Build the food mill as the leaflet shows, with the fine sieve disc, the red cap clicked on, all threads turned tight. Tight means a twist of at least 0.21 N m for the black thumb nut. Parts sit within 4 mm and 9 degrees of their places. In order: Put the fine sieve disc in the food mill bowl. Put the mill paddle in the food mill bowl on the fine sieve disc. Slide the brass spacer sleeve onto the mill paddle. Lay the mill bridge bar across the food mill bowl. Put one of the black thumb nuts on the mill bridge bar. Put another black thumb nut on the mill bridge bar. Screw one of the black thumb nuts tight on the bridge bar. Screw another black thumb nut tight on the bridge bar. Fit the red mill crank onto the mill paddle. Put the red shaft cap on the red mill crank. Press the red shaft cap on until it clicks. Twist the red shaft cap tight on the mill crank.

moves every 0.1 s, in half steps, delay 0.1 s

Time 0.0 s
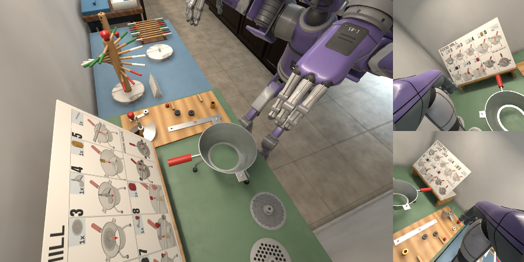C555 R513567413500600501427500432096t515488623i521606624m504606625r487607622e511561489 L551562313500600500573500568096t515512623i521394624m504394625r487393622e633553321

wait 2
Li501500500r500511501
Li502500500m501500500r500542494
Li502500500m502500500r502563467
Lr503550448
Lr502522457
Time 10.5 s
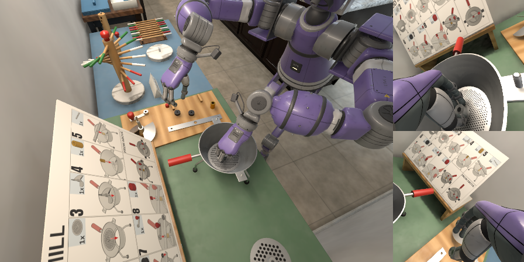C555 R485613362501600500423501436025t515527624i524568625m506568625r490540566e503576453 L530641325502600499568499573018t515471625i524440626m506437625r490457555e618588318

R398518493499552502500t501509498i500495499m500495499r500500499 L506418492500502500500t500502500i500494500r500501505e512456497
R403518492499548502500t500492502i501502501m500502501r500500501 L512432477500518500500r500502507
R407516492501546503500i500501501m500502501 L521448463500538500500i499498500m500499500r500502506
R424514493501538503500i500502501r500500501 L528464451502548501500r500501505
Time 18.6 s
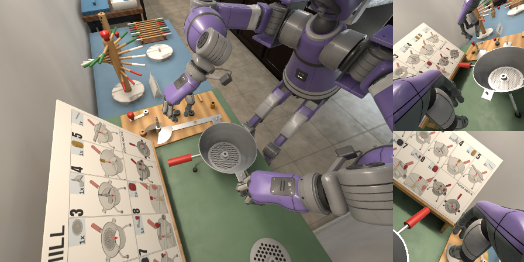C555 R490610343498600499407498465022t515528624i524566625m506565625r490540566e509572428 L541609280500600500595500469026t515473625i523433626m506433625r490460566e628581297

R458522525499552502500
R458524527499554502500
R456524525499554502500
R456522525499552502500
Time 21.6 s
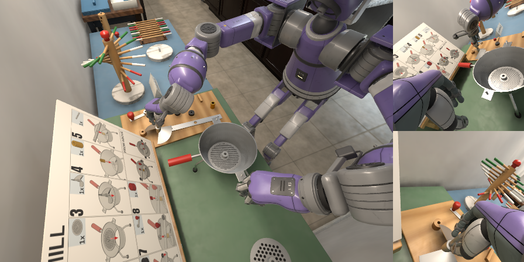C555 R466640357494600501421495562008t515535624i524558626m506558625r490540566e514588412 L541609280500600500595500469026t515473625i523433626m506433625r490460566e628581297

Rt500499500i500499500m500495500
Rt500502499i499498499m500499499
Rt501509497i499496498m500498498r500500499
Rt501515496i499494498m500497498r500500497
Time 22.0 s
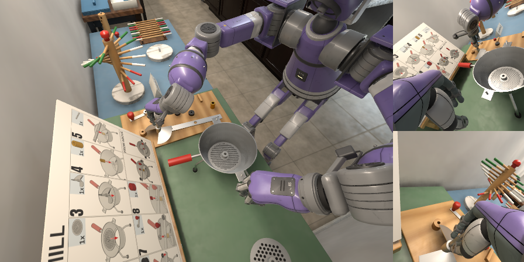C555 R466640357494600501422495562006t515534625i524556626m506554626r490540566e514588412 L541609280500600500595500469026t515473625i523433626m506433625r490460566e628581297

Rt501513496
R503484499m500496498r500500497
R505456498i498492497r500500497
R517432492498488499500m499495497
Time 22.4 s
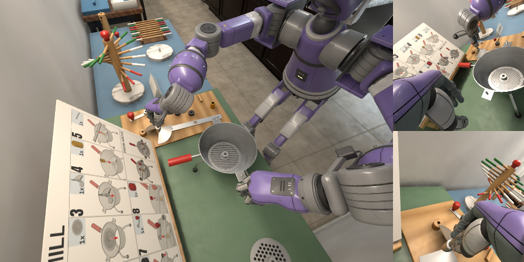C555 R466639357494600501421495562003t515538624i524556626m506555625r490540563e514587412 L541609280500600500595500469026t515473625i523433626m506433625r490460566e628581297

R538422482501470498500r500500497
R553416473501456498500t502513496i498491497m499495498
R561420470501452498500t502514495m500495498r500501497
R566424468501450498500i497490496r500501497
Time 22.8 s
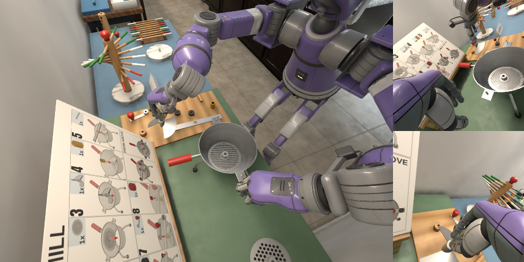C555 R473623353495600499411496545002t515538624i524556626m506554624r490540560e512578416 L541609280500600500595500469026t515473625i523433626m506433625r490460566e628581297

R572428466501448498500t502514495i497489496m500495498
R572438464501446498500r500501498
R572456466502446496500
R567472466501446498500
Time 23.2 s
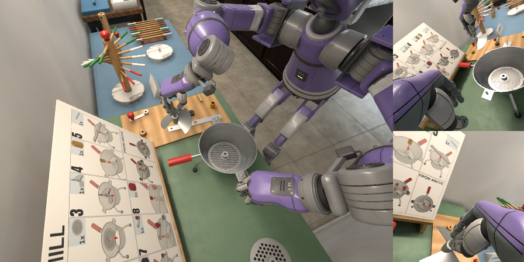C555 R488607345496600498400496507001t515538624i525556626m506552624r490541556e512570420 L541609280500600500595500469026t515473625i523433626m506433625r490460566e628581297

R567482466501446498500
R567490466501446498500
R570496465501444498500
R570500465501446498500
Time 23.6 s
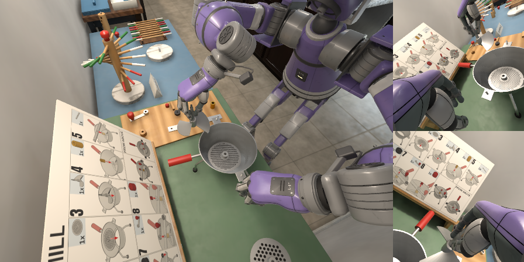C555 R504603338498600498406497466001t515538624i525556626m506552624r490542556e512568420 L541609280500600500595500469026t515473625i523433626m506433625r490460566e628581297

R572500464503446499500
R572500464503446499500
R572498464501444498500i497488496m500497499r500501500
R561504470501452498500
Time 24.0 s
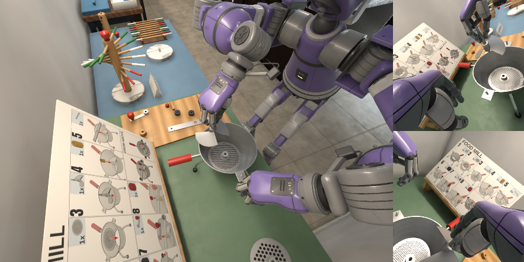C555 R519603330499600500428499430001t515538624i525556626m506552624r490542556e513569418 L541609280500600500595500469026t515473625i523433626m506433625r490460566e628581297

R547510477501464498500
R528512486501478498500
R511506494
R503500499498498499500
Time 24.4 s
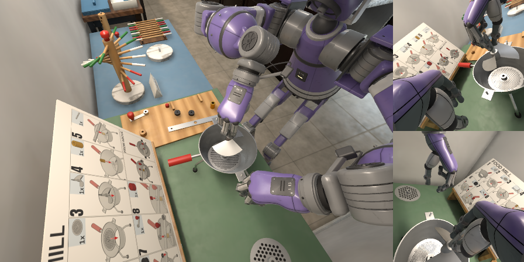C555 R530605324500600500451500413000t514538624i525555626m506553625r490543556e514571415 L541609280500600500595500469026t515473625i523433626m506433625r490460566e628581297

Rt504515495i496489495m500496498
hold
R499500502500504500500
R499502502496508500500
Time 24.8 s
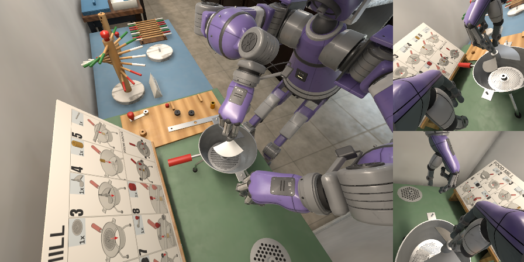C555 R530605324500600500452500412001t515538624i525555626m506553625r490543556e513571415 L541609280500600500595500469026t515473625i523433626m506433625r490460566e628581297

R501502503493512501500
R500502504492514503500
R501500503494514504500
R501500503495512502500
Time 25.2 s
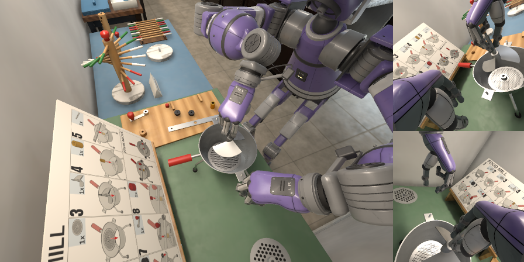C555 R530606325499600495445495417001t515538624i524555626m506553625r490543556e513572416 L541609280500600500595500469026t515473625i523433626m506433625r490460566e628581297

R503502503493512501500
R500502504493514501500
R500506504495512502500
R501512503497508501500
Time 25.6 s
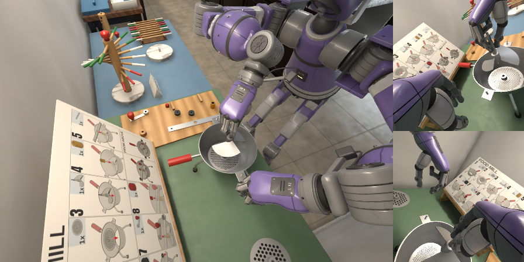C555 R530606325496599491437490423001t515538624i524555626m506553625r490543556e513572416 L541609280500600500595500469026t515473625i523433626m506433625r490460566e628581297

R502526501497504501500
R502540501
R500548500
R500550500
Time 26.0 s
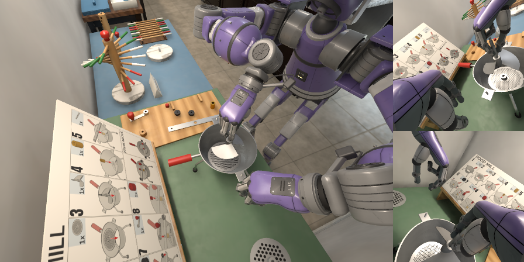C555 R530612326495599489434488426001t515538624i524555626m506553625r490543556e513574416 L541609280500600500595500469026t515473625i523433626m506433625r490460566e628581297

R500548500
R500542500
R500528500t504514495i497487495
hold
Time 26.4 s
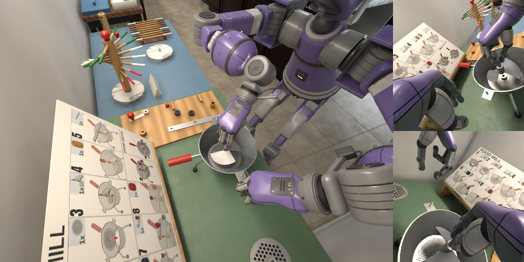C555 R530622325495599489434488426001t515538624i524555626m506553625r490543556e512580416 L541609280500600500595500469026t515473625i523433626m506433625r490460566e628581297

hold
hold
R500498500503498499500
R499500502504494500500
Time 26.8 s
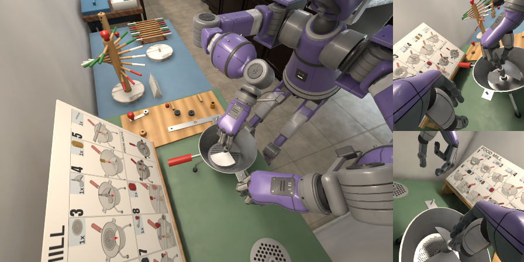C555 R530624325495599489434488426000t515538624i525555626m506553625r490543556e512581416 L541609280500600500595500469026t515473625i523433626m506433625r490460566e628581297

hold
hold
hold
R500502500i496487494
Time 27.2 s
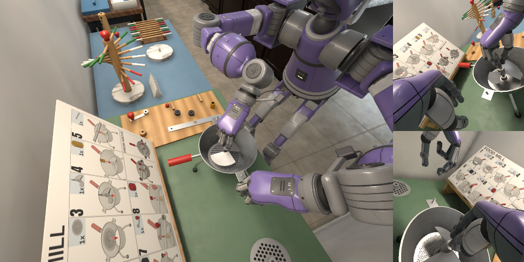C555 R530624326495599491436490424000t515538624i525555626m506553625r490543556e512581416 L541609280500600500595500469026t515473625i523433626m506433625r490460566e628581297

R502506501
R502510501
R500508500
R500504500
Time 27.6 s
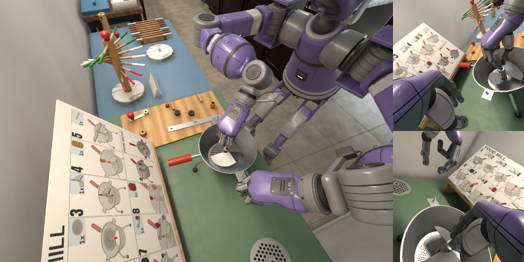C555 R530625326495599491436490424000t515538624i525554625m506553625r490543556e512581416 L541609280500600500595500469026t515473625i523433626m506433625r490460566e628581297

hold
hold
hold
R499500497503502499500
R499504497504504500500
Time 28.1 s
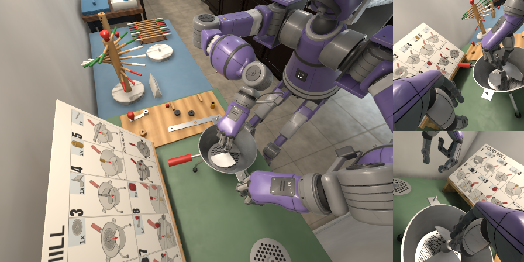C555 R530626326495599491436490424000t515538624i525554625m506553625r490543556e512582416 L541609280500600500595500469026t515473625i523433626m506433625r490460566e628581297

R501508498t505515495m500497499
R500510500
hold
R500502500
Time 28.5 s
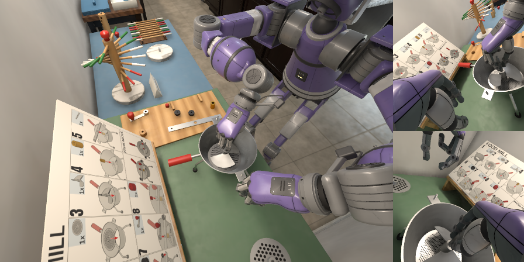C555 R530628326495600493435492425000t515538624i525554625m506553625r490543556e512582415 L541609280500600500595500469026t515473625i523433626m506433625r490460566e628581297

hold
hold
Rt504511496i496491496m500498499
Rt501504499i499497499m500499500
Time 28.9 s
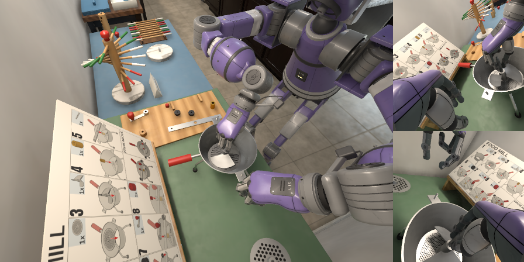C555 R530628325495600493435492425000t515538624i525554625m506553625r490543556e512582415 L541609280500600500595500469026t515473625i523433626m506433625r490460566e628581297

Rt500499500i501500500m500501500
R500496500t500499500i501500500m500502500
R500472500t500498500i500501500m500502500
R499440502t500498500i499502500m500503500
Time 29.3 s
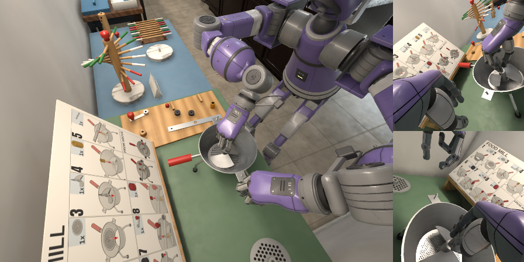C555 R530628326495600493435492425004t515536625i526556626m506554625r490543556e512582415 L541609280500600500595500469026t515473625i523433626m506433625r490460566e628581297

R500414504t500495500i499506499m500507500r500499502
R497408512500504500500t500490500i499511499m500512500r500499505
R496432535501522498500t500490500i499511500m500512500r500499505
R494464559503540499500r500499506
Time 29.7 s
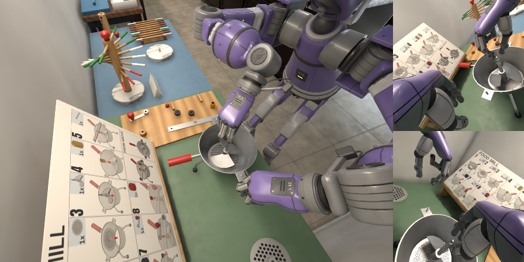C555 R530611327495600492434491426016t515531625i525562625m506562625r490542558e513574416 L541609280500600500595500469026t515473625i523433626m506433625r490460566e628581297

R492488573503550499500i499503500r500499505
R492502584503556497500r500499504e497472523
R490510587502556496500e501456529
R489514589502558496500e505442533
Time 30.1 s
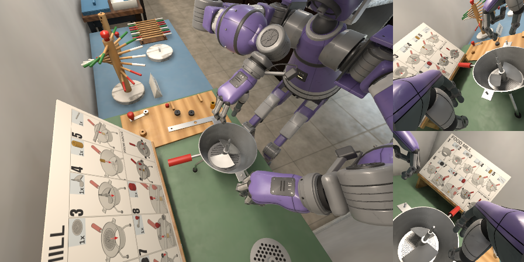C555 R529607342495600495412493452030t515524625i524570625m506569625r490541565e512568420 L541609280500600500595500469026t515473625i523433626m506433625r490460566e628581297

R488518587502558496500e510438533
R488520588502558496500e512442533
R489520589502558495500e508458532
R489520591502558495500e501478533
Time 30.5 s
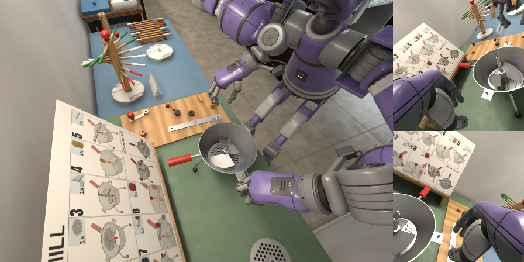C555 R527610361496600497400496493030t515524625i524570625m506569625r490540566e514555427 L541609280500600500595500469026t515473625i523433626m506433625r490460566e628581297

R489522591503558497500e503476534
R488522588503558497500e499484537
R489522585502558496500e492500538
R489530580502554496500
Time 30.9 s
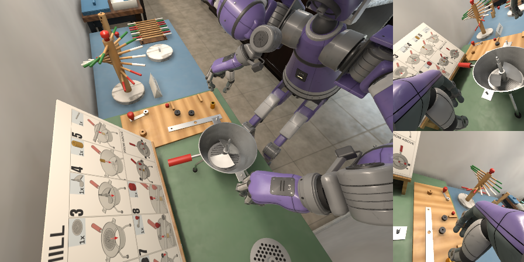C555 R524614380498600499406498535030t515524625i524570625m506569625r490540566e514551435 L541609280500600500595500469026t515473625i523433626m506433625r490460566e628581297

R493554560502538496500
R496582535502522496500
R498594514
R500594504e486548477
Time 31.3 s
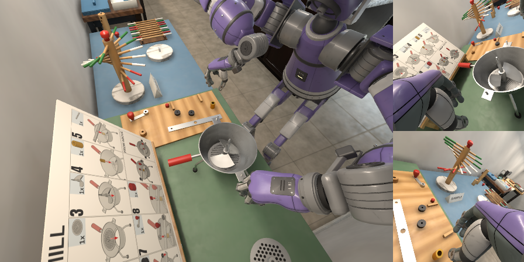C555 R523626393500600500421500561030t515524625i524570625m506569625r490540566e510557440 L541609281500600500595500469026t515473625i523433626m506433625r490460566e628581297

R502578501e493534475
R500558500e495530482
R500530500e498518490
R500510500
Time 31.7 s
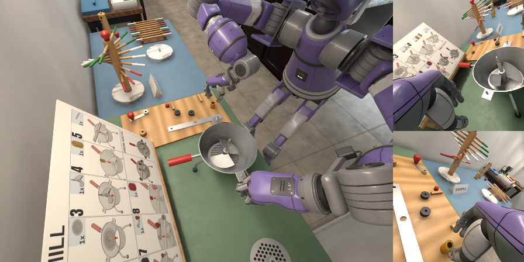C555 R523643394500600500421500561030t515524625i524570625m506569625r490540566e508566436 L541609280500600500595500469026t515473625i523433626m506433625r490460566e628581297

hold
hold
hold
R499516502
R497532501
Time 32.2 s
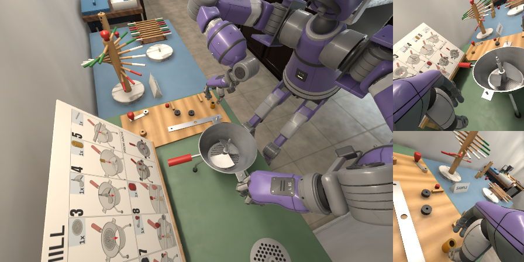C555 R523644394500600500421500561030t515524625i524570625m506569625r490540566e508566435 L541609280500600500595500469026t515473625i523433626m506433625r490460566e628581297

R497536501
R500530500
R500516500
R500504500
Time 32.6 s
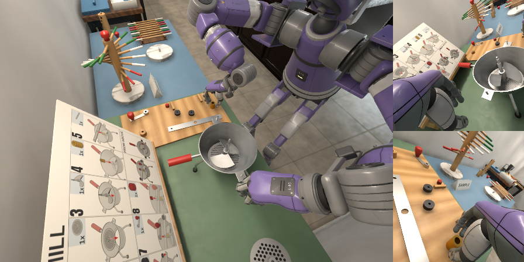C555 R523651394500600500421500561030t515524625i524570625m506569625r490540566e507571434 L541609280500600500595500469026t515473625i523433626m506433625r490460566e628581297

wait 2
Rt500506500i500495500m500496500
hold
Rt500506500i500495500m500496500
Rt500505500i500495500m500495500
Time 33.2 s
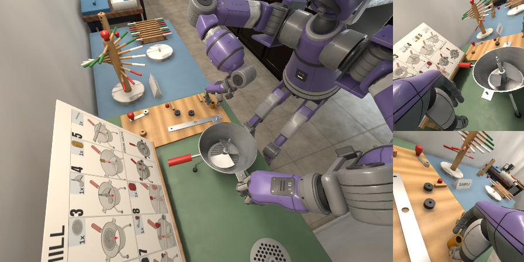C555 R523651394500600500421500561023t515528625i524566625m506567625r490540566e507571434 L541609280500600500595500469026t515473625i523433626m506433625r490460566e628581297

Rt500505500i500495500
Rt500505500i500495500m500495500
Rt500503499i499499500m500499500
Rt501508498i499498499m500498499r500500499
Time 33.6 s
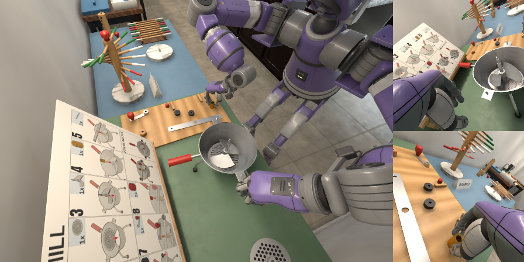C555 R523651394500600500421500561016t515531625i524562626m506563626r490540566e507571434 L541609280500600500595500469026t515473625i523433626m506433625r490460566e628581297

Rt501510496i499497498m500497498r500500497
Rt501509497
R500484500t501510497i499494498m500495498r500500497
R500454500r500500497
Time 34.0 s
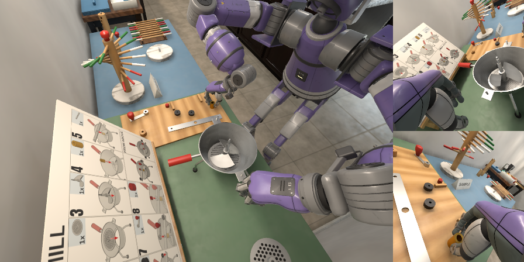C555 R523651394500600500421500561015t515533624i524563625m506563625r490540563e507571434 L541609280500600500595500469026t515473625i523433626m506433625r490460566e628581297

R500424500i499494499
R500402500r500501497
R500392496e517434525
R500392489
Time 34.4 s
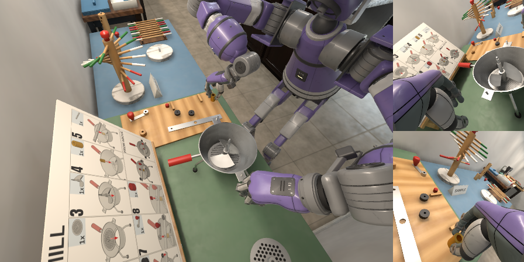C555 R523636394500600500421500561014t515533624i524562626m506563625r490541560e509563438 L541609280500600500595500469026t515473625i523433626m506433625r490460566e628581297

R503414473502486501500r500501498
R506446450500464500500
R508472432500448500500
R508480421500444500500r500501499
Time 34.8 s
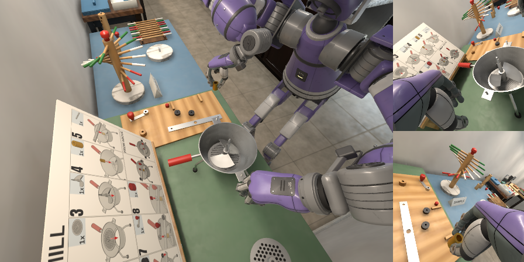C555 R523618388500600500414500551014t515533624i524562626m506563625r490542557e512553439 L541609280500600500595500469026t515473625i523433626m506433625r490460566e628581297

R510484417500442500500
R511484415500442500500e510492472
R509484414497442501500e511492474
R508484416497442501500
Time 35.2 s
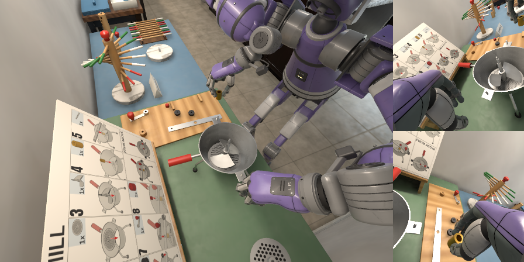C555 R525614370501600501400501509014t515533624i524562626m506563625r490543556e515551432 L541609280500600500595500469026t515473625i523433626m506433625r490460566e628581297

R510486417498442499500
R510486417498444499500
R509484414498442499500
R509484414498442499500
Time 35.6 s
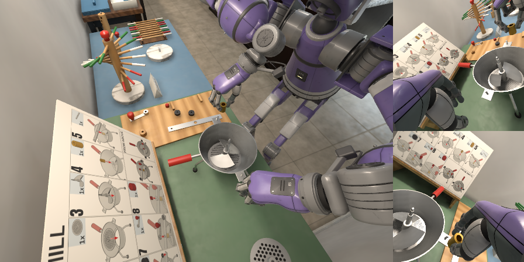C555 R527610352500600501406501467014t515533624i524562626m506563625r490543556e516552426 L541609280500600500595500469026t515473625i523433626m506433625r490460566e628581297

R509486414498442499500
R510490417497442501500
R509496425497448501500
R506506441498460499500
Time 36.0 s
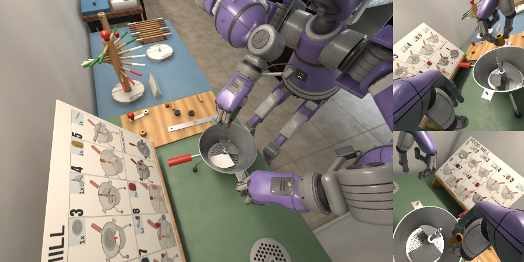C555 R529607333500600501429501429014t515533624i524562626m506563625r490543556e516555420 L541609280500600500595500469026t515473625i523433626m506433625r490460566e628581297

R503510462498474499500e503512484
R500508485498488499500t500509498m500495498
hold
R500500500
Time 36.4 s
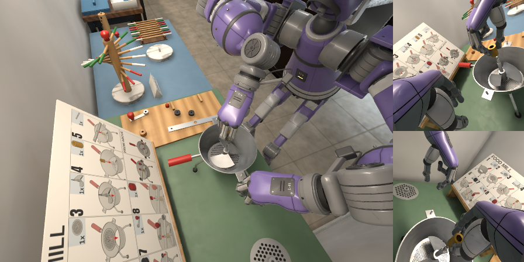C555 R530608324500600501446501416015t515533624i524562626m506563625r490543556e517558416 L541609280500600500595500469026t515473625i523433626m506433625r490460566e628581297

hold
R502502501498500499500
R505508504494500499500
R504516506
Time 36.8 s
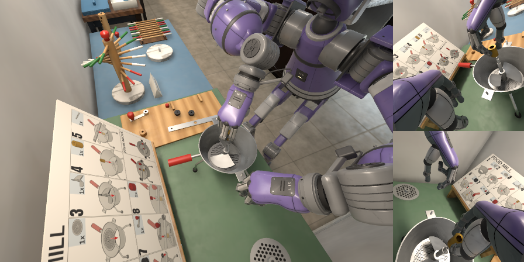C555 R530608324500600500446500416015t515532625i524562626m506562625r490543556e517558417 L541609280500600500595500469026t515473625i523433626m506433625r490460566e628581297

R501524503
R500532500
R500536500
R499536502
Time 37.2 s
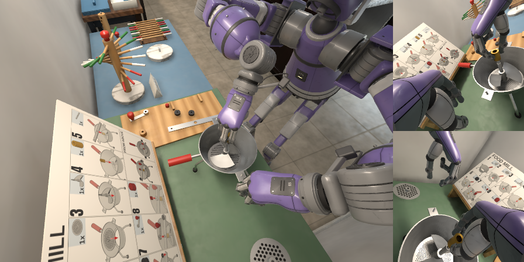C555 R531613325500600498446498416015t515532625i524562626m506562625r490543556e515561417 L541609280500600500595500469026t515473625i523433626m506433625r490460566e628581297

R500536500
R500536500
R500538500
R500536500
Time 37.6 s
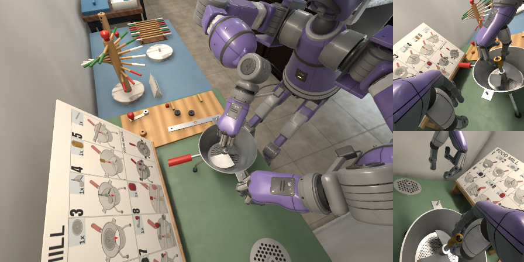C555 R531622325501600498446498416015t514532625i524562626m506562625r490543556e514565417 L541609280500600500595500469026t515473625i523433626m506433625r490460566e628581297

R500532500
R500522500
R500512500
Rt502510497
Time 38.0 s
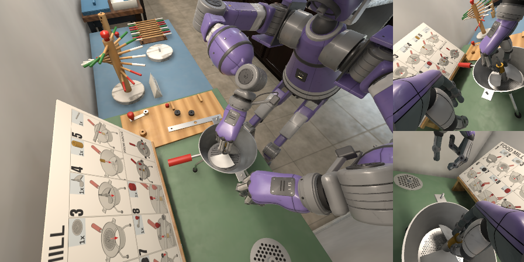C555 R531628325500600498446498416015t514532625i524562626m506562625r490543556e514569416 L541609280500600500595500469026t515473625i523433626m506433625r490460566e628581297

hold
hold
Rt501505499i500498499m500497499
Rt499500500i500499500m500500501
